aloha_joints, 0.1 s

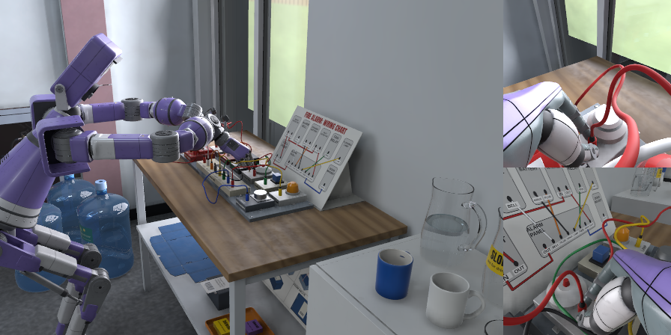R joints 127 34 -92 78 46 -82 130, 734 -214 869, 47 20 -86, 34 -94 -3, 0, tips 15 37 124, 16 59 126, 7 45 63, -10 43 56. L joints 123 14 -85 69 40 -92 133, 734 81 872, 47 -18 -86, -34 -94 1, 0, tips 15 -36 124, 17 -58 125, 7 -45 63, -10 -43 56. Torso joints 267. Base. Camera -52 -1826 1552, 42 84 -36, 90 -44 1
[2.152, 0.242, -1.489, 1.197, 0.697, -1.609, 2.316, 0.00, 0.015, -0.036, 0.124, 0.017, -0.058, 0.125, 0.007, -0.045, 0.063, -0.010, -0.043, 0.056, 2.214, 0.586, -1.603, 1.369, 0.798, -1.428, 2.263, 0.00, 0.015, 0.037, 0.124, 0.016, 0.059, 0.126, 0.007, 0.045, 0.063, -0.010, 0.043, 0.056, 0.267, 0.000, 0.000, 0.000]

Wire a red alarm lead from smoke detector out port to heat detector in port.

[2.144, 0.241, -1.491, 1.195, 0.690, -1.603, 2.320, 0.00, 0.016, -0.044, 0.122, 0.017, -0.050, 0.123, 0.007, -0.045, 0.064, -0.010, -0.043, 0.057, 2.206, 0.586, -1.604, 1.368, 0.792, -1.423, 2.268, 0.00, 0.016, 0.046, 0.121, 0.018, 0.049, 0.122, 0.007, 0.045, 0.064, -0.010, 0.043, 0.057, 0.267, 0.000, 0.000, 0.000]
